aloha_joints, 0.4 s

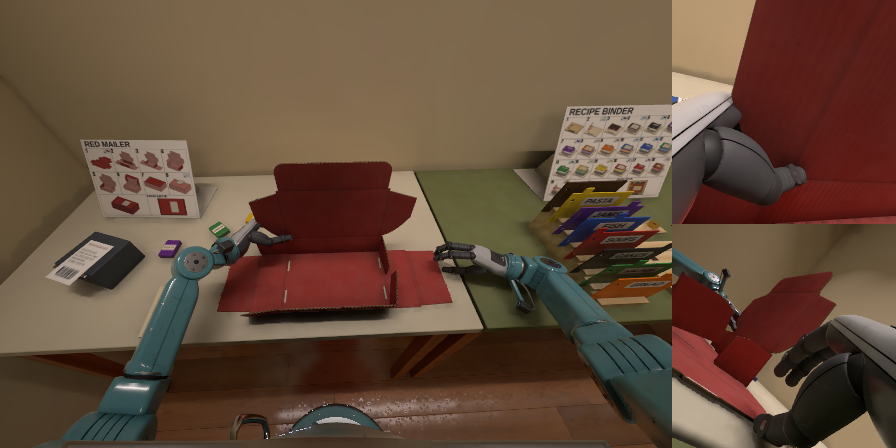R joints 33 34 -17 39 132 -90 -114, 477 -285 33, 25 76 -60, 18 57 80, 42, tips 15 20 124, 21 76 126, 4 77 125. L joints 12 14 -4 97 63 -47 20, 527 127 87, 15 -88 -45, -99 -14 -6, 0, tips 18 -41 123, 21 -52 126, 4 -53 125. Torso joints 331. Base. Head 0 48. Camera 137 -1 566, 67 0 -74, 0 -100 0
[0.217, 0.243, -0.068, 1.699, 1.100, -0.821, 0.348, 0.00, 0.018, -0.041, 0.123, 0.021, -0.052, 0.126, 0.004, -0.053, 0.125, 0.571, 0.599, -0.303, 0.688, 2.307, -1.572, -1.982, 0.43, 0.015, 0.020, 0.124, 0.021, 0.076, 0.126, 0.004, 0.077, 0.125, 0.331, 0.000, 0.000, 0.000, -0.001, 0.837]

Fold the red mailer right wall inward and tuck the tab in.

[0.211, 0.241, -0.076, 1.676, 1.094, -0.826, 0.337, 0.00, 0.020, -0.073, 0.105, 0.018, -0.024, 0.111, 0.005, -0.041, 0.118, 0.553, 0.589, -0.301, 0.729, 2.301, -1.540, -1.968, 0.48, 0.015, 0.015, 0.124, 0.021, 0.077, 0.126, 0.004, 0.077, 0.125, 0.330, 0.000, 0.000, 0.000, -0.003, 0.839]
